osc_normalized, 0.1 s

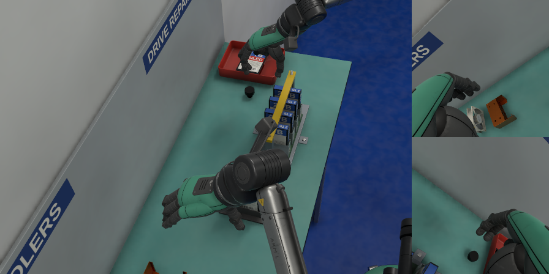R 552 -287 163, -1 0 -100, 100 -2 -1, 62, tips 15 11 125, 24 88 125, 6 87 126, -10 40 66, -22 39 60. L 523 211 273, 0 0 -100, -100 0 0, 96, tips 15 12 123, 21 -106 124, 4 -106 125, -13 -107 122, -28 -104 102. Camera 304 638 1044, 27 -59 -76, -94 -32 -9

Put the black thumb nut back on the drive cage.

[0.085, -0.092, -0.022, 0.000, 0.000, 0.000, 0.01, 0.000, 0.000, 0.000, -0.001, -0.021, 0.000, 0.000, -0.022, 0.000, 0.000, 0.000, 0.000, 0.000, 0.000, 0.000, 0.000, 0.000, 0.000, 0.000, 0.000, 0.000, -1.00, 0.000, 0.000, 0.000, 0.000, 0.000, 0.000, 0.000, 0.000, 0.000, 0.000, 0.000, 0.000, 0.000, 0.000, 0.000]
